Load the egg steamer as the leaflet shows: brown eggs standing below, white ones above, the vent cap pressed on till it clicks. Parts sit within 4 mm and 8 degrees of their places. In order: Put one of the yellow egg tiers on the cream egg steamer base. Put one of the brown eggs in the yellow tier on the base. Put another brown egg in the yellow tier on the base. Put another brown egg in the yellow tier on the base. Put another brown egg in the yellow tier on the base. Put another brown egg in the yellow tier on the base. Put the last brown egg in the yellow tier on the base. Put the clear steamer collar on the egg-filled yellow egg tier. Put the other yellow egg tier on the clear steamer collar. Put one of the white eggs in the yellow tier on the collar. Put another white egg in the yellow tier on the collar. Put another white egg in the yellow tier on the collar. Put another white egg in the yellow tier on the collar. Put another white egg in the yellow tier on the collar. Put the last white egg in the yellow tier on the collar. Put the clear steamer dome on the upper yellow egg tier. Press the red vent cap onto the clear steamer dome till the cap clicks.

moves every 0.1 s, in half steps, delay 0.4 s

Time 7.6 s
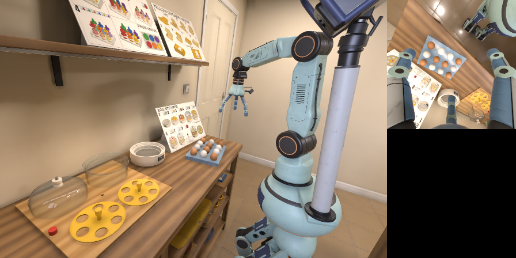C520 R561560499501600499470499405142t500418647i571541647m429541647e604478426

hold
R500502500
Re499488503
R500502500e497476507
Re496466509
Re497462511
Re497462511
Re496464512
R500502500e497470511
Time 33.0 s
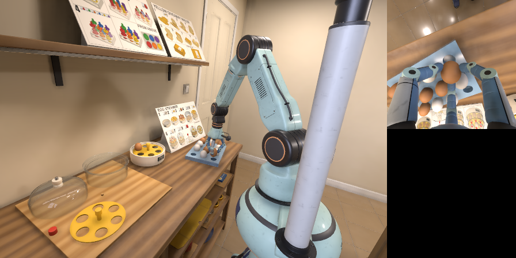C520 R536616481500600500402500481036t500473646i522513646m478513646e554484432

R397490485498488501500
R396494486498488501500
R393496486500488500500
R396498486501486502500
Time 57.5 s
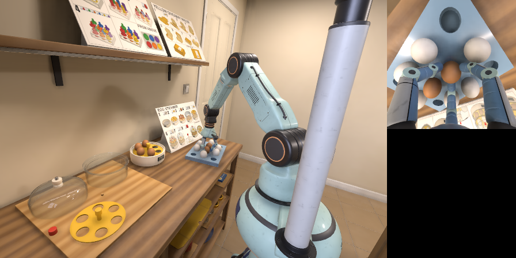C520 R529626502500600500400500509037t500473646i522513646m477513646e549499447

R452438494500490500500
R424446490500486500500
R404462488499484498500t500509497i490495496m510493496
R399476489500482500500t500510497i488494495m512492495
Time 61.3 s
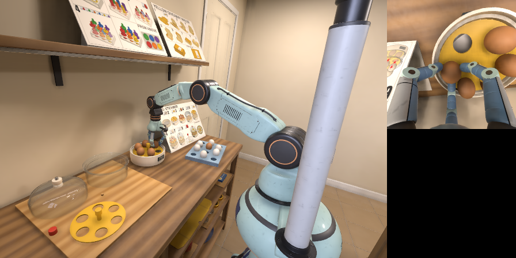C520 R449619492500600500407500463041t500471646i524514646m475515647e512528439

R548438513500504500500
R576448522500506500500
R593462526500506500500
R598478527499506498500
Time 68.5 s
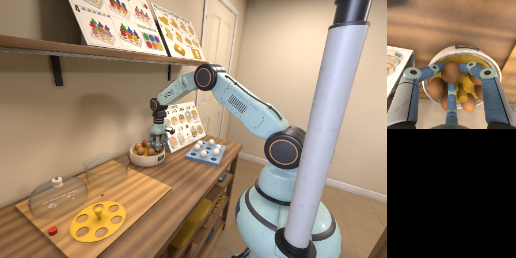C520 R457618480500600500419500442035t500474646i522513647m478514647e516512432

R500502500t500502499i497499499m503498499
Rt500499500i501501500m499500500
Rt500497500i503502500m497502500
R500500500t500495500i504502500m496502500
R500488500t500489500i509505500m491505500
R499470498t500492500i507504500m493503500
R493452492t500496500
R482442483
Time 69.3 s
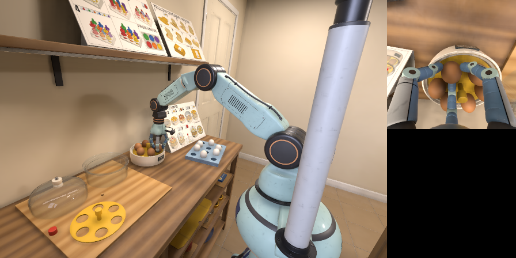C520 R457618480500600500419500442040t500472647i524514647m476515647e516512432

R461446463500496500500
R441458442500494500500
R432474431501494502500
R428482427501492502500
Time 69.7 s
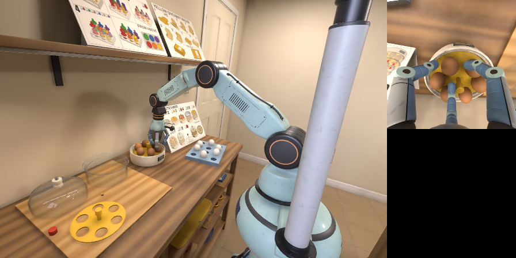C520 R456611479500600500419500442057t500463647i531518647m469518647e517510431

R430490428498492501500
R427496425499494503500
R428500427499494503500
R427502425499494503500
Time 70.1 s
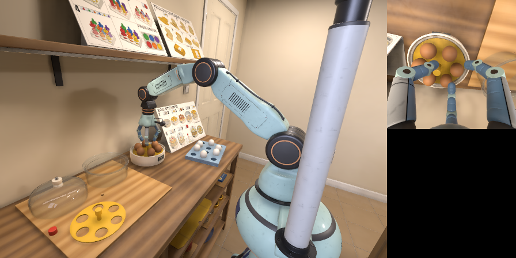C520 R443603466499600501421500439057t500463647i532519647m469519647e513508424

R426504428501494502500
R429508429501492502500
R432512431499492503500
R440516440499494503500
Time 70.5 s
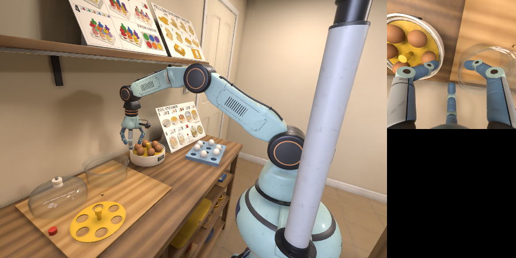C520 R427602450498600501424499435057t500463647i532519647m469519647e506513416

R457524456
R474528473
R488516488
hold
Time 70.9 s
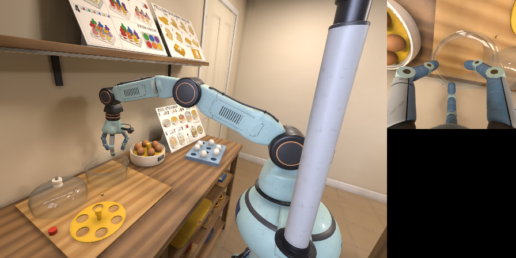C520 R412604435497600501428499431057t500463647i532519647m469519647e497525409

hold
hold
hold
R496522500t500488500i510506500m490506500
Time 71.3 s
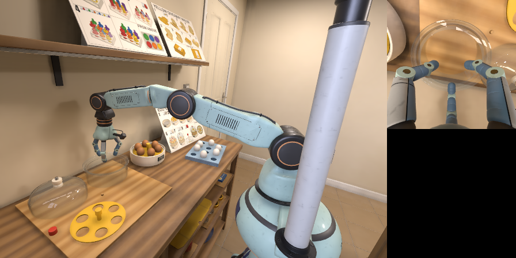C520 R407608429497600501428499430057t500463647i532519647m469519647e492535406

R493546500t500476500i521511500m479512500
R495558499t500477500i520511500m480511500
R496556500
R500544500m494503499
R501532502
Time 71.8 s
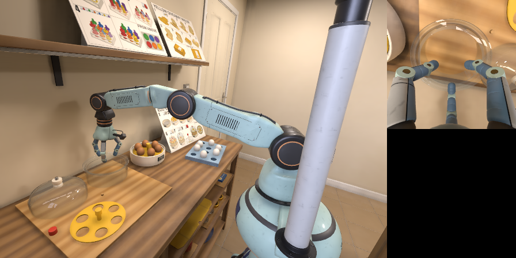C520 R407609429497600501428498430062t500461647i533520647m467520647e492536406

R500516500
hold
R500500500
hold
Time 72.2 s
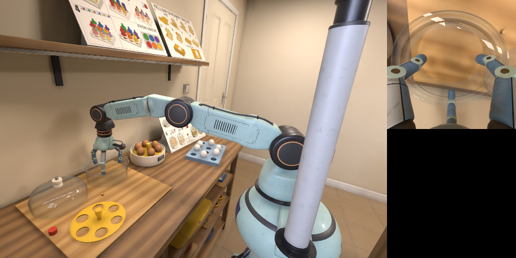C520 R406621429497600501428498430106t500438647i553530647m448530647e491543406

hold
hold
Rt500489500i510506500m491505500
Rt500485500i514508500m487508500
hold
